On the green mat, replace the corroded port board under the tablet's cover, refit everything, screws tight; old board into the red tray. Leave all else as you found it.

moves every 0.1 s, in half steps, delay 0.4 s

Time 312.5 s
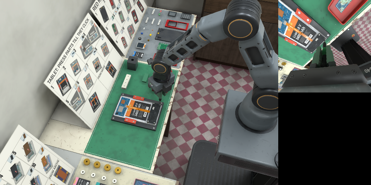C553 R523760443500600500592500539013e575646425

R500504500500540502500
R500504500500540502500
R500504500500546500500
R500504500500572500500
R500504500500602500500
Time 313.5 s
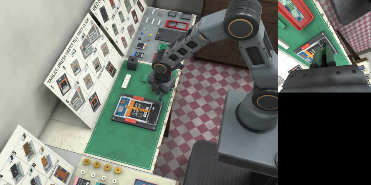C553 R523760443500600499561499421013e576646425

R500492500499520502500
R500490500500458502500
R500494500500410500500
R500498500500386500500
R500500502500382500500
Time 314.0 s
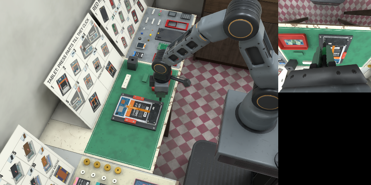C553 R523759442500600499493499400013e576646425

R500500502500382500500
R498500500500382500500
R498500500500382500500
R500500500500382500500
R500502500500382498500
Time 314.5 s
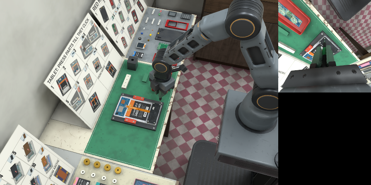C553 R523759443500600500578500437013e577645425

R498502500500382498500
R498500500498380500500
R500500500498380500500
R500500500500382500500
R500500498500382500500
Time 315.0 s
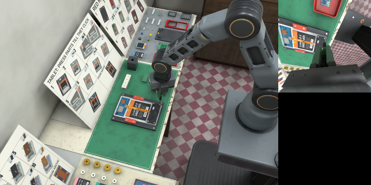C553 R523759443500600500592500539013e576645425

R500500498500382500500
R500500500500380500500
R500502500500382500500
R500502498500382500500
R501500498500382500500
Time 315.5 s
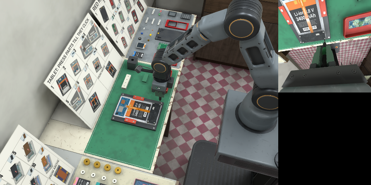C553 R523759442500600499508501600013e576645425

R502500500498380500500
R500500502498382500500
R500500502500390500500
R500500500500430500500
R501500498500472500500
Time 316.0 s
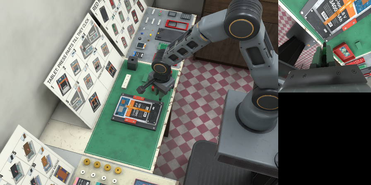C553 R523759442500600500415500553013e576645425

R500500500
hold
hold
R500506500
R500510500500508500500
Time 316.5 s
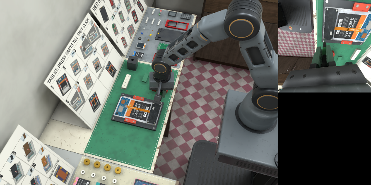C553 R523759442500600500400500502013e576646425

R500508500500548500500
R500504500500592500500
R498504500500614500500
R498504500500620500500
R498504500500620500500
R498504500500620500500
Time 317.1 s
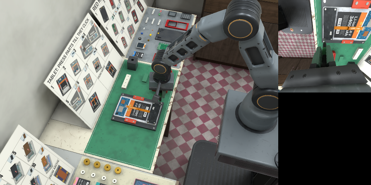C553 R523760442500600499403500525013e576646425

R500504500500620500500
R500504500500620500500
R500504500500620500500
R500504500500620500500
R500504500500620500500
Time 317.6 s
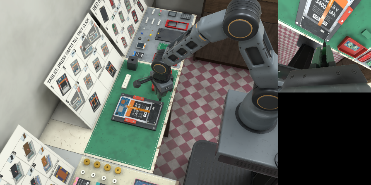C553 R523760442501600499477501597013e575646425

R500504502500620500500
R500504500500620500500
R500504500500620500500
R500504500500620500500
R500504500500620502500
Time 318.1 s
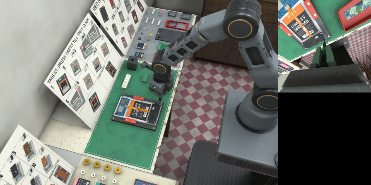C553 R523760443500600500575500566013e575646425

R500504500500620502500
R500504500500620500500
R500504500500622500500
R500504498502620500500
R500504498502620500500
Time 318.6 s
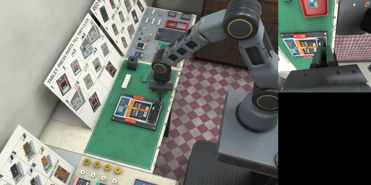C553 R523760443500600499594500465013e576646425

R500504498500612500500
R500498500500572502500
R500492500500520502500
R500490500500458500500
R500494500500408500500
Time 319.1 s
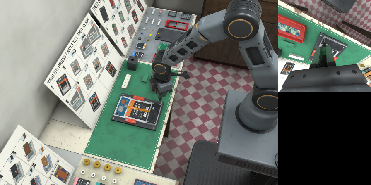C553 R523760442501600500512500401013e576646425

R498498500500386500500
R500500502500382500500
R500500502498382500500
R500500500498382500500
R498500500500382500500
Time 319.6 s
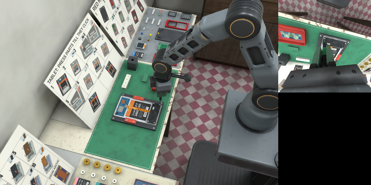C553 R523759442500600500535500406013e577645425

R498502500500382500500
R498502500500382500500
R500500500500382500500
R500500500500380500500
R500500498500380500500
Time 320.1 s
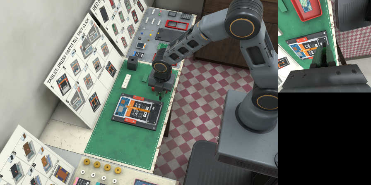C553 R523759443500600499599500487013e576645425

R500500498500382500500
R500500500500382500500
R500500500500382500500
R500502500500382500500
R500502498500382500500
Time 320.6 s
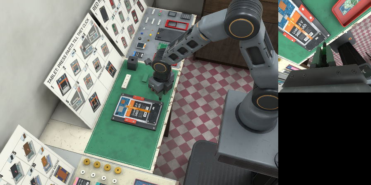C553 R523759442500600499558500582013e576645425

R500500498500382500500
R500500500500380500500
R502500500500380500500
R502500500500382500500
R500500500500390500500
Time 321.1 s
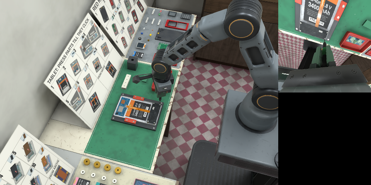C553 R523759442500600500455500589013e576646425

R500500500500430500500
R500500500500472500500
hold
hold
R500506502
